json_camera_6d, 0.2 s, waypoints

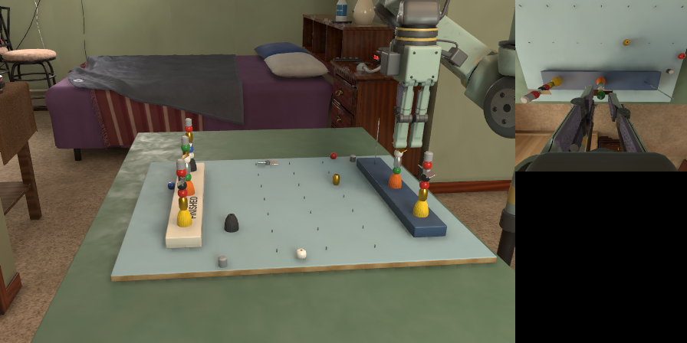R 247 -64 792, 0 93 37, -9 -36 93, 24. Base. Camera 355, 0 -93 -37
{"arm": {"position": [0.247, -0.064, 0.792], "rotation": [-0.996, 0.034, -0.082, -0.089, -0.365, 0.927], "gripper": 0.024}, "base": [0.000, 0.000, 0.000]}

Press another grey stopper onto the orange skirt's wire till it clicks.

{"arm": {"position": [0.244, -0.080, 0.784], "rotation": [-0.996, 0.033, -0.082, -0.089, -0.364, 0.927], "gripper": 0.027}, "base": [0.000, 0.000, 0.000]}
